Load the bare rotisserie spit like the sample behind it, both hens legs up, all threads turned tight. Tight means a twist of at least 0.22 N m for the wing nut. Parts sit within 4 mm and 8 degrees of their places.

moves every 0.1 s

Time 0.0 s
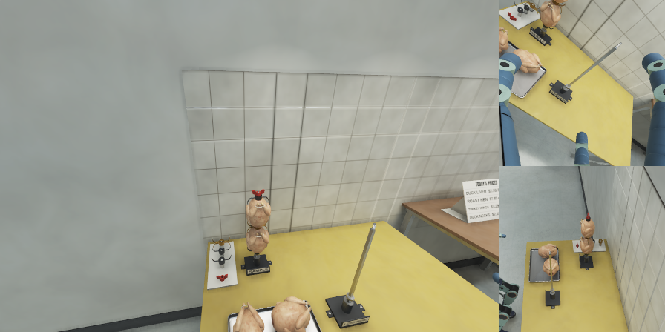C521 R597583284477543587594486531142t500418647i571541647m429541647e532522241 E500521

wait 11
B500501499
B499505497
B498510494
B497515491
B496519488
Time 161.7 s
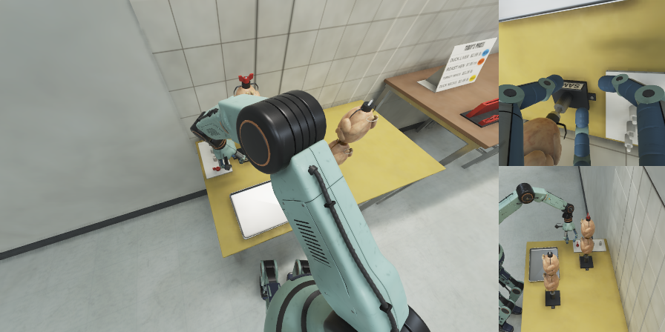C556 R481654361525596513406521528043t500467646i524514646m476514646e513545295 E500556

R452525518486494516500t500501500
R455523519489494516500m496502501
R464519517493494514500
R474515514496496511500
R488507508499498507500
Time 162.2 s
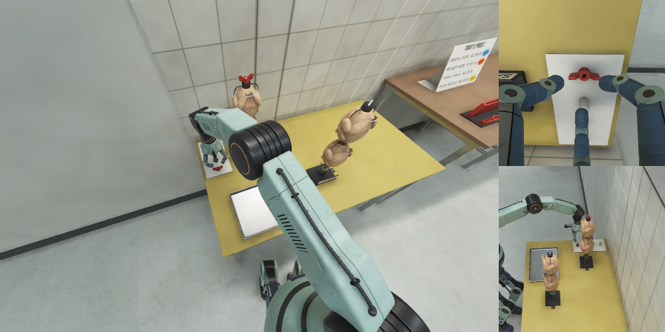C556 R460664368502600499401502517047t500468647i527516647m473515646e507567304 E500556

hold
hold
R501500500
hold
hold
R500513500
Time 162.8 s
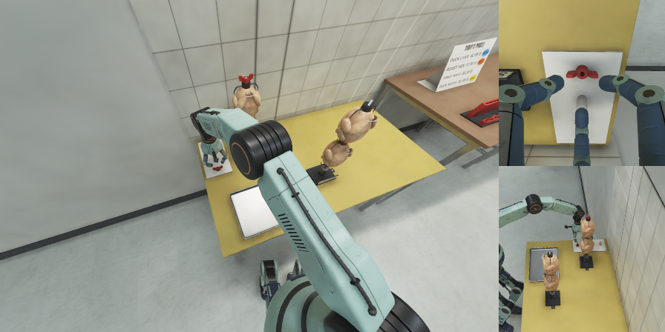C556 R460665369500600500401500516047t500468647i527516647m473515646e507567304 E500556

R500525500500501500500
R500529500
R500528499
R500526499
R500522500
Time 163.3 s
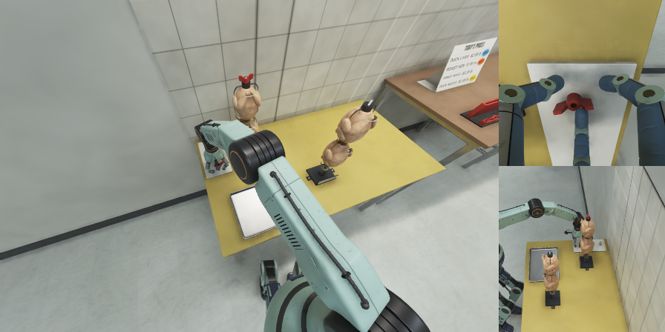C556 R459679369500600500401500517046t500468647i527516647m474514645e505576306 E500556

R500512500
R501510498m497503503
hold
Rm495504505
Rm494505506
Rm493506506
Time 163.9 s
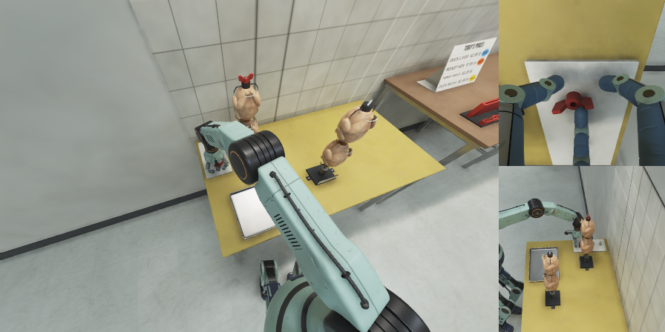C556 R459680369499600502401499517044t500468647i527516647m476513644e505576307 E500556

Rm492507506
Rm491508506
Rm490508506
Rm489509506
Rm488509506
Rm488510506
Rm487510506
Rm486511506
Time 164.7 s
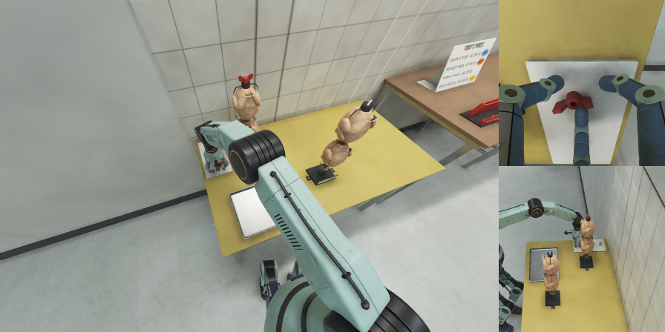C556 R459679369499600503401499517045t500468647i527516647m476514646e505576307 E500556

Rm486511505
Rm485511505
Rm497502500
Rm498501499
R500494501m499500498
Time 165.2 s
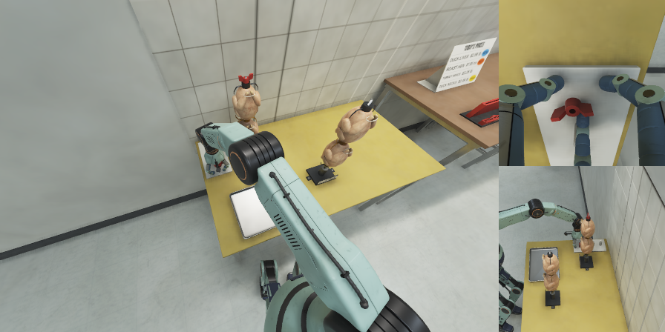C556 R459681368500600501401499517051t500468647i527516647m469520650e505577307 E500556

R500484501m499499498
R499473501m499499498
R500469500m502498499
R500470501m503497499
R500475501
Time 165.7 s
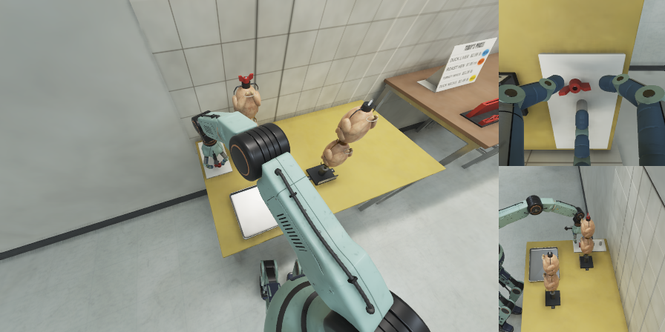C556 R459667369500600500401500517049t500468647i527516647m471517647e507569305 E500556

R499485500m502498500
hold
R500499500m501500500
hold
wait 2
R501501503500497500500
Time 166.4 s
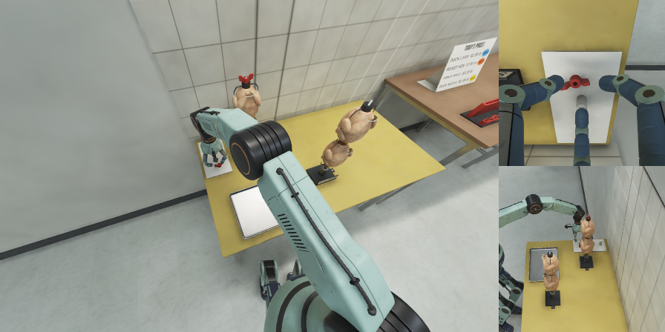C556 R459664369500600500401500517048t500468647i527516647m472516647e507567304 E500556

R502501507500493500500
R502500509500490500500
R502500510500489500500
R502500509500490500500
R502500507500492500500
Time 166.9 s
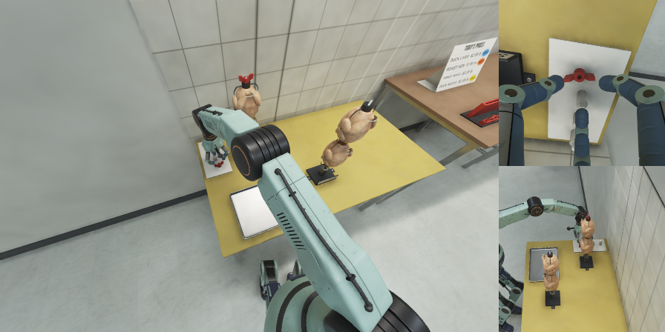C556 R460664373500600500400500500048t500468647i527516647m472516647e507572306 E500556

R501500504500495500500
hold
hold
R500513500
R500525500
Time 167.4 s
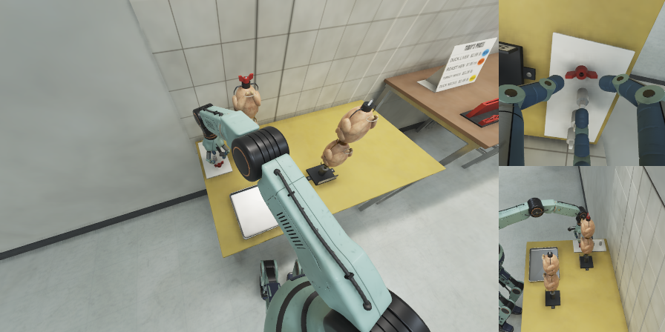C556 R461666374500600500400500496048t500468647i527516647m472516647e507574307 E500556

R500529501
R500528501
R500526500
R501526499
R502527498m492503503
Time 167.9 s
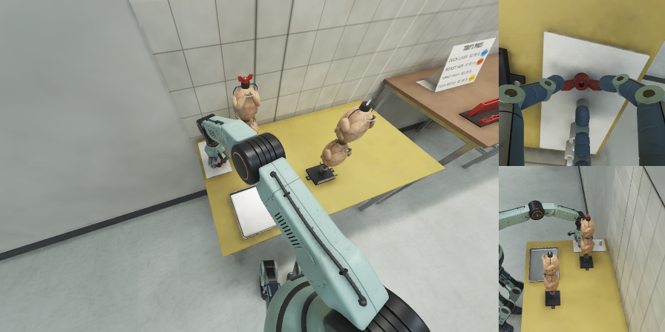C556 R459676376498600503400498496043t500468647i527516647m479513644e506579309 E500556

R502526497m490505504
Rm488505505
Rm486506506
R502523497m485507507
R502515498m484508507
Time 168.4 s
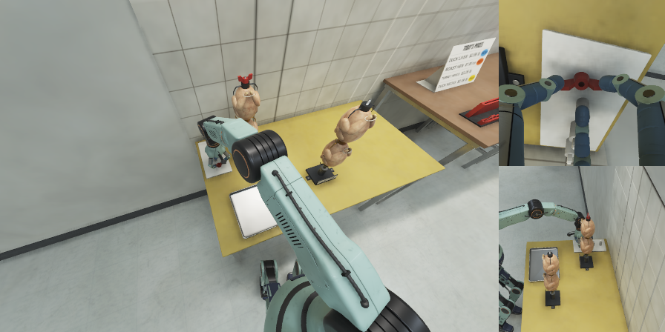C556 R459676377496600506400496496042t500468647i527516647m480512643e506577309 E500556

R501505499m483508507
R500492501m483508505
R499479502m483508504
R499473502
R499475500m497501500
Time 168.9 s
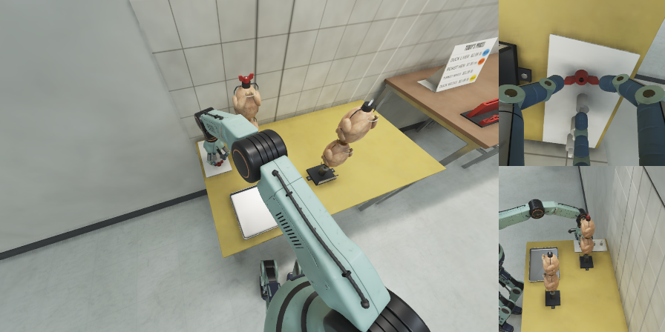C556 R460668375499600501400499496055t500468647i527516647m462521651e507576307 E500556

R499486500m508496497
R500496500m511495496
Rm509496497
hold
hold
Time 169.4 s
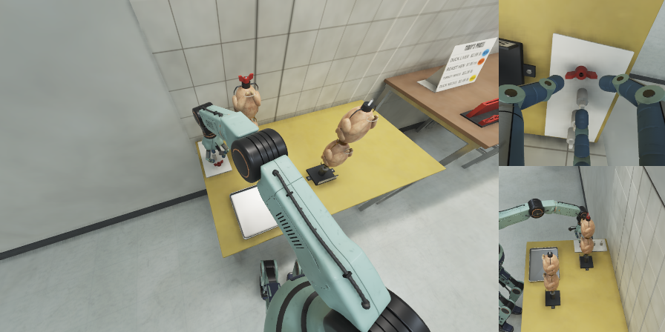C556 R460664375500600500400500496048t500468647i527516647m471517647e507575307 E500556

Rm501499500
R500507500
R500519500
R500527501500499500500
R500529501
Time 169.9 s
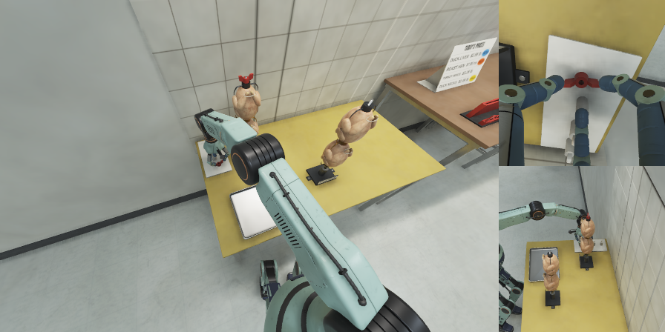C556 R460673376500600500400500495048t500468647i527516647m472516647e506580308 E500556

R500527500500500500500
R500525500
R501527499m495503502
R502526498m492504503
Rm490505504
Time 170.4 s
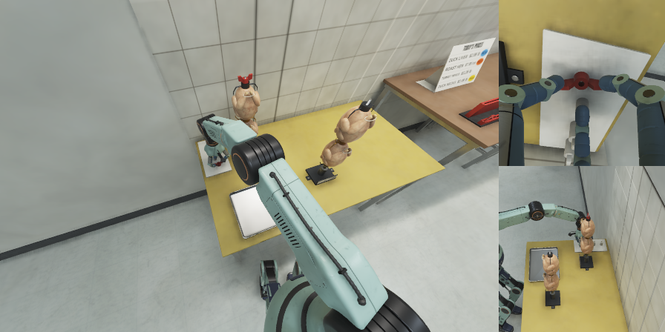C556 R458676378496600506400497495042t500468647i527516647m480512643e505581309 E500556

Rm488506505
Rm486507506
R502519497m485507506
R502510497m483508507
R501498499m483508506
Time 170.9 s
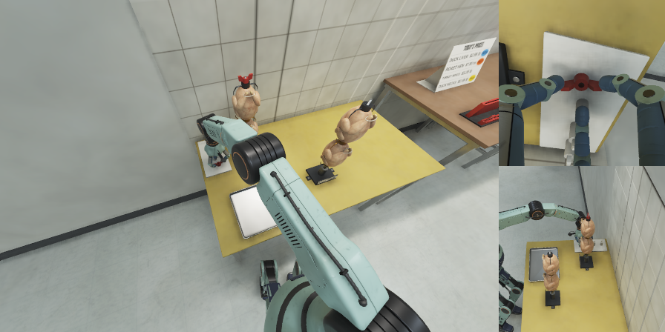C556 R459675377497600505400497495044t500468647i527516647m477514645e506579309 E500556

R500485501m483508505
R499475502
R499472501
R499480500m506497498
Rm510495497
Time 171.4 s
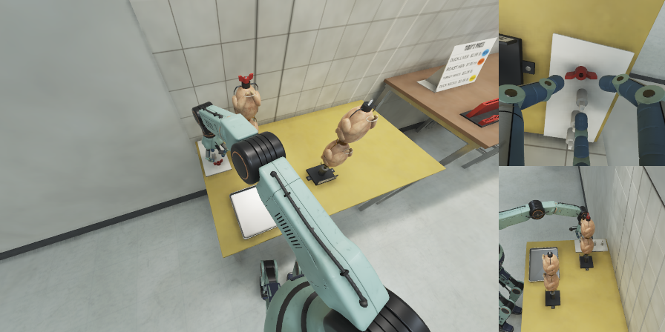C556 R459664377500600500400500495053t500468647i527516647m465520649e506578308 E500556

R500499500m510495497
hold
hold
Rm501500499
R500500500500501500500
R500500500500509500500
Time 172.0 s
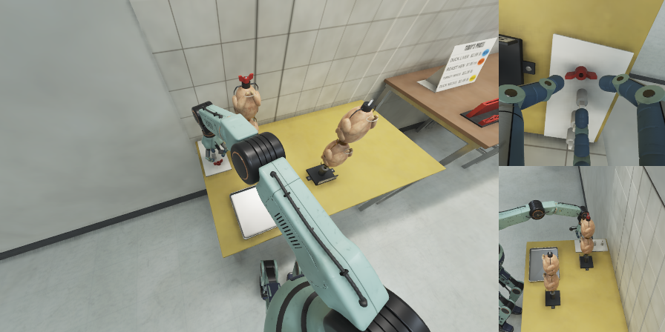C556 R459664377500600500400500495048t500468647i527516647m472516647e506578308 E500556

R500501500500518500500
R500501500500530500500
R500501501500541500500
R500501501501549500500
R499502501501552499500
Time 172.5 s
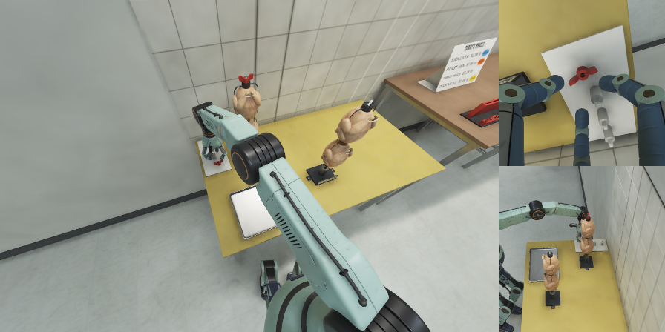C556 R459665377500600500417500555048t500468647i527516647m472516646e506579308 E500556

R499501501500553500500
R499501501500554500500
R500501501500553500500
R500502501501554500500
R500501501501554500500
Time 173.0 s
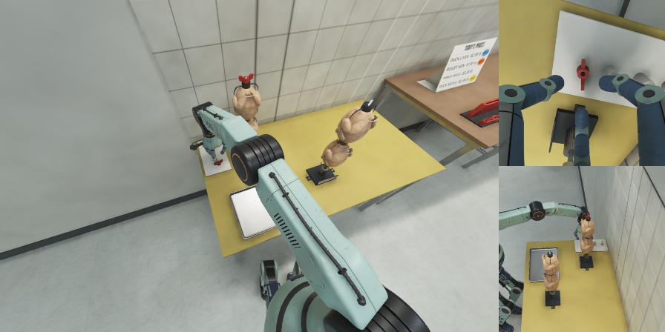C556 R459665378500600500493500600048t500468647i527516647m472516646e506581308 E500556

R499501501500553500500
R499501501500552500500
R500502501500551499500
R500501501501548499500
R499501501501545500500
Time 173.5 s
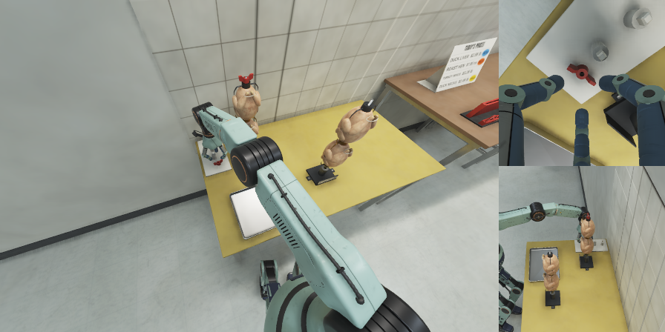C556 R459666378501600500584499554048t500468647i527516647m472516646e506583308 E500556

R499500501501538500500
R500501501500530500500
R500501500500521500500
R500501500500512500500
R500500500500506500500
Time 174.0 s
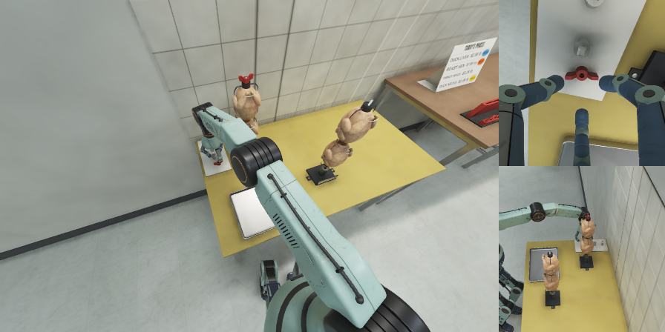C556 R459666378500600500600500506048t500468647i527516647m472516646e505583308 E500556

hold
hold
R500511500500499500500
R500522501
R500526501
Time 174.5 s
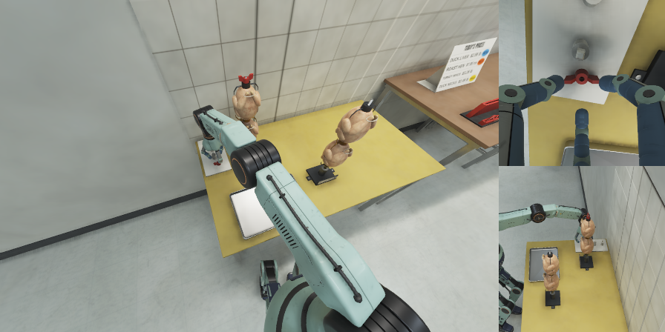C556 R459671379500600500600500505048t500468647i527516647m472516646e505587309 E500556

R499524501
R499522500
R500520500
R500512500
hold
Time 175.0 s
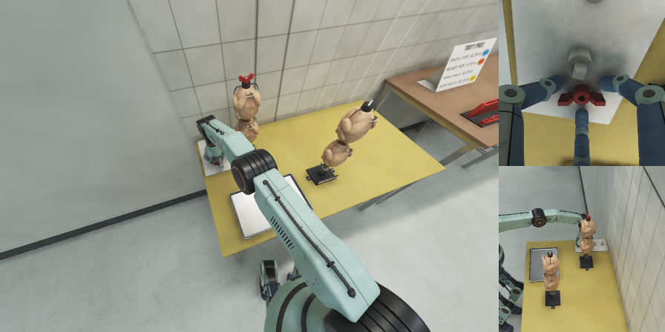C556 R459682379500600500600500505048t500468647i527516647m472516646e505596309 E500556

hold
hold
Rt500505500i495497500m504498500
hold
Rt500505500m504498500
Rt500505500i495497500m504498500
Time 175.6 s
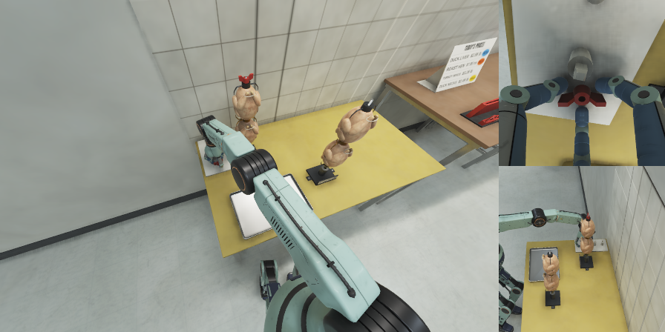C556 R459682379500600500600500505038t500473647i522513647m476514646e505596309 E500556

Rt500505500i495497500m504498500
Rt500505500i495497500m504498500
Rt500505500i495497500m504497500
Rt500505500i495497500m504497500
Rt500505500i495497500m504497500
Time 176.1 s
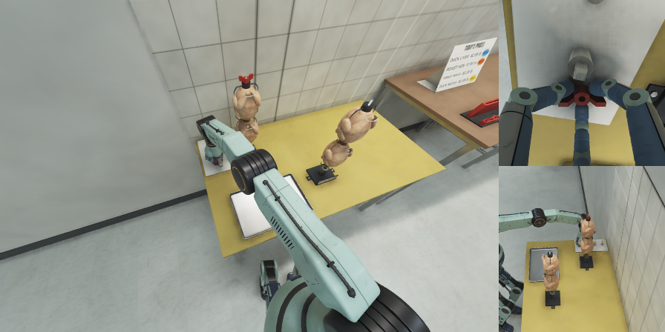C556 R459682379500600500600500505022t500481647i515509647m482510647e505596309 E500556

Rt500505500i495497500m504498500
Rt500505500i495497500m504498500
Rt500505500i499499500m501500500
Rt500504498i494496497m505497498
Rt500511494i484491490m516491491
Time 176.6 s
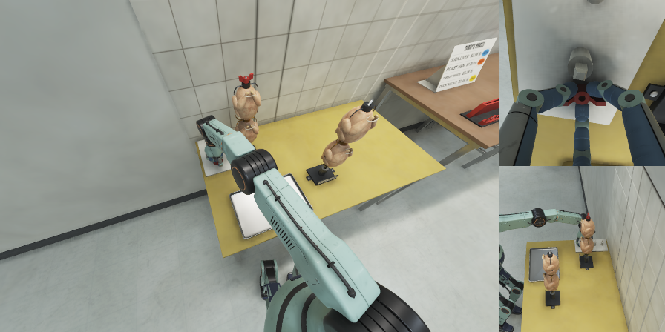C556 R458682379500600500600500505016t500486647i512507647m484510647e505596309 E500556

Rt500518489i475486482m525485484
Rt500520488i473485480m527485481
R500494500i474486481
R500483500
R502472497499496500500
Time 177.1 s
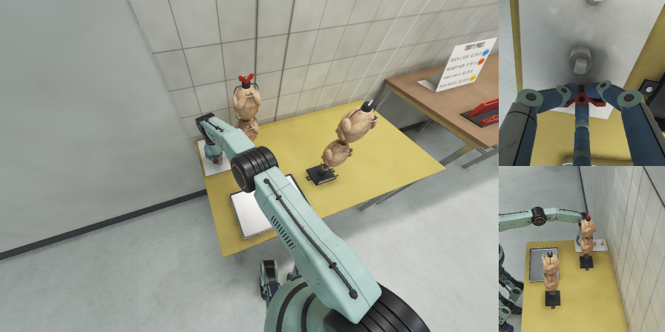C556 R459677379500600500600500506013t500487646i511506646m485509646e505593309 E500556

R505465491497491500500
R508462485496485499500
R511462479495479499500
R514462475493473499500
R518459473492468499500
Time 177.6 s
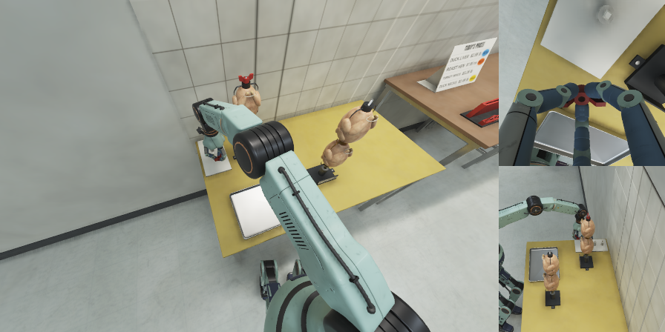C556 R464656368503600492590501543013t500487646i511506646m485509646e508569306 E500556

R522457474492466501500
R525456475492464502500i474488482m526484482
R529457478493464503500
R531459480493464505500
R533461483493464506500
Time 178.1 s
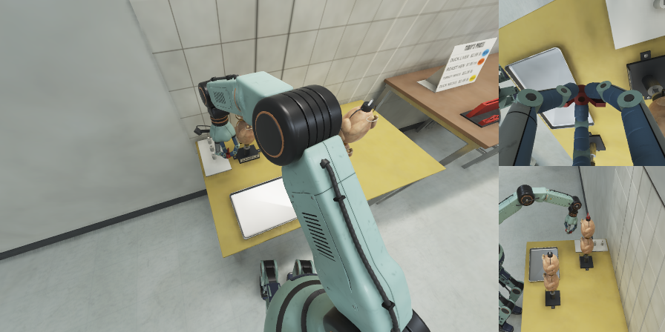C556 R479633355506598483543513589013t500487646i511506646m484509646e519544298 E500556

R535463487494463506500
R538464491495463507500
R541466493495464508500
R543468496496464508500
R546470499496464508500
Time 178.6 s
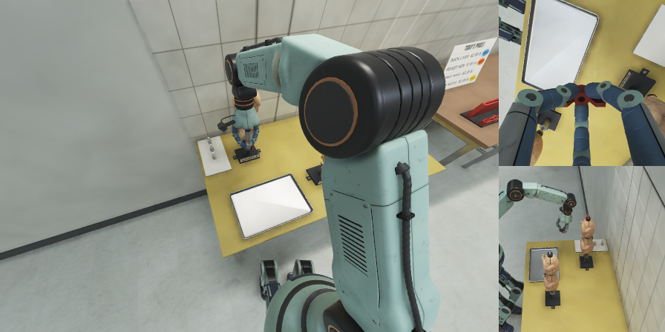C556 R501615351504598480474520594013t500487646i511506646m484509646e532529289 E500556

R547471502497465509500
R550472505498464510500
R551474507499464509500
R552476508500464509500
R553477509501464509500
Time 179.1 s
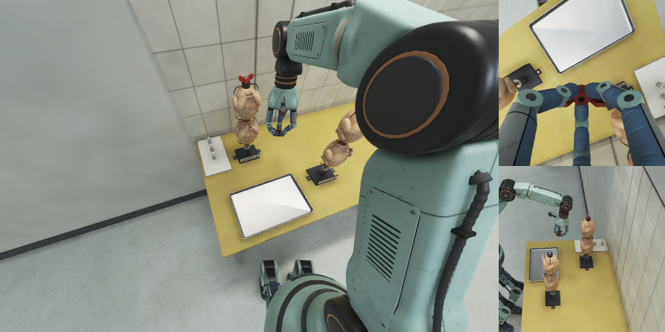C556 R529600355500598480418511556013t500487646i511506646m484509646e545522284 E500556

R554477511502465509500
R554478511503465508500
R555477512504464508500
R555477511504463507500
R554477510505463506500
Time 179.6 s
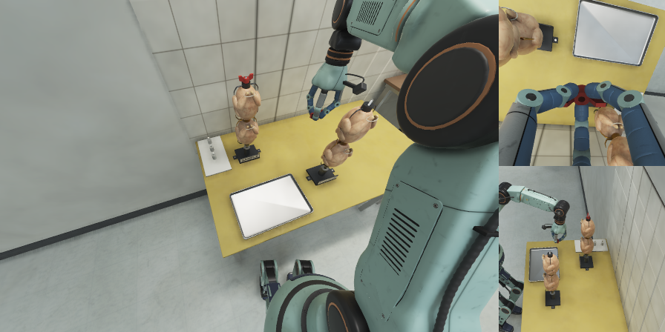C556 R559587361496599486400495492013t500487646i511506646m484509646e556521283 E500556

R552477508506464504500
R550476506506464503500i474489482m527485481
R546476505506466502500
R540478503506469501500
R534480501505473500500
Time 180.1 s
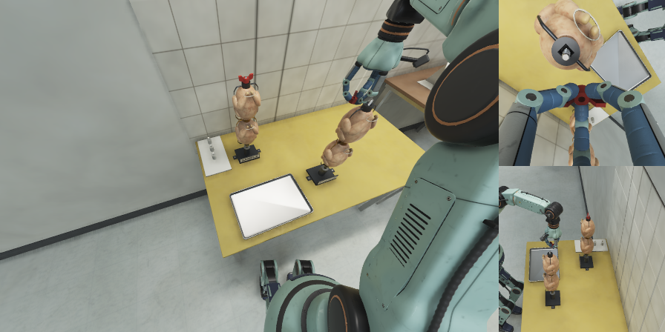C556 R583576364497600494422494438013t500487646i510507646m484509646e564522283 E500556

R528482500504477500500
R522486499503482499500
R516489499502486499500
R510492499502491499500
R504497500501496500500
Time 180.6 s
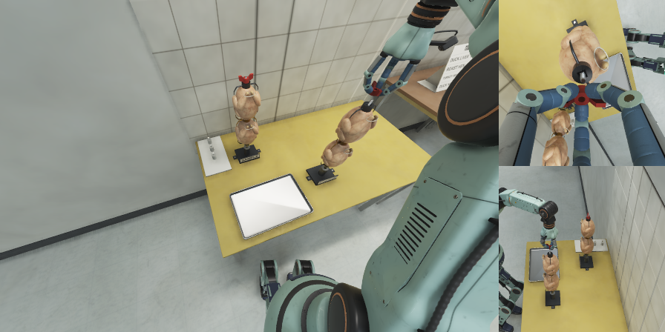C556 R594568364499600500445499417013t500487646i510507646m484509646e568522283 E500556

R501499500500499500500
Rt499518490m527486481
hold
R501503499
R505508499499500502500
